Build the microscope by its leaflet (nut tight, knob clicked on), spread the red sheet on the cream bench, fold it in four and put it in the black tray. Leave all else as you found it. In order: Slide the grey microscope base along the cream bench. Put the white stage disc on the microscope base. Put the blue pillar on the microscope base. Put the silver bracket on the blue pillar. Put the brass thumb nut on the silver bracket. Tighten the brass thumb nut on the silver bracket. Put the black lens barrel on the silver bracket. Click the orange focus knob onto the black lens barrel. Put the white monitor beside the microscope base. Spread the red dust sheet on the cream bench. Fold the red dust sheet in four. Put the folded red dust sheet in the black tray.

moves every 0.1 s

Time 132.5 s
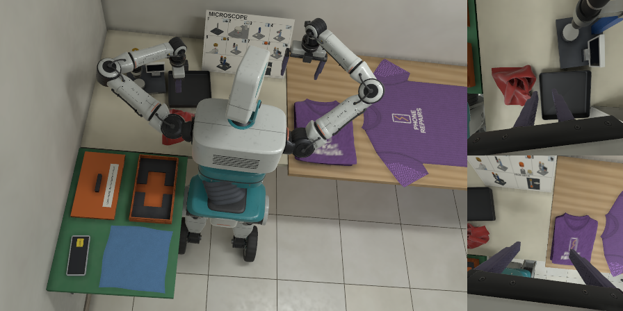C562 R608862539500600500600500492128e657808483 L483916553500600500483500599037e423839509

B495500504
B483500515
B468499528
L498499497 B457499537
R499499498 B455499538
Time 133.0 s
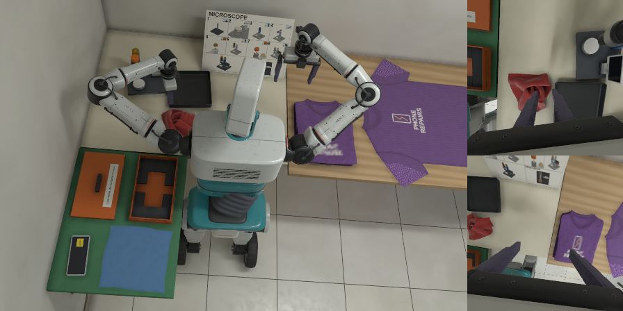C562 R599862529500600500600500501128e654808479 L473916533500600500475500597037e418839488

B462499532
B477499520
R501501502
L501501503
hold
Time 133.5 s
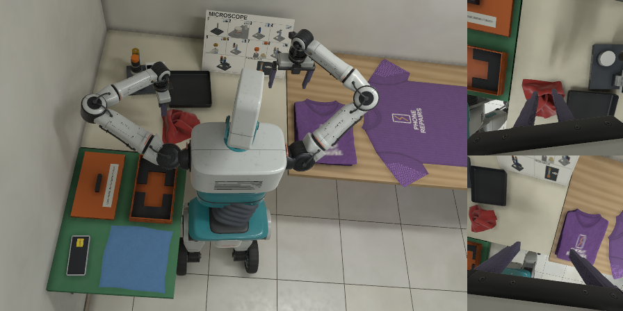C562 R595862524500600500600500506128e651808476 L469916522500600500470500595037e415839469

hold
hold
hold
hold
R494505501500502500460 L500501499500504500500
